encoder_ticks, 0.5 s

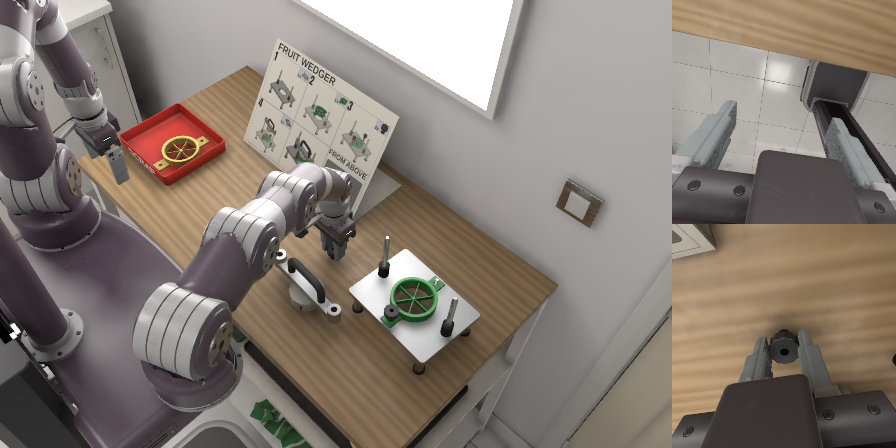R joints -23 94 7 36 0 43 24, 539 17 932, 0 0 -100, -2 -100 0, 30. L joints 50 5 48 111 0 16 -49, 239 399 1155, 0 1 -100, 0 -100 -1, 94. Torso joints 980. Base. Camera -87 -612 2129, 44 44 -78, 71 -70 0
1783,3112,2133,2453,2044,2539,2326,30,2613,2107,2592,3307,2044,2227,1486,94,980,0,0,2048

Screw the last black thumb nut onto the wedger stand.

1792,3026,2166,2517,2044,2529,2180,0,2613,2106,2593,3307,2045,2227,1486,94,980,0,0,2048
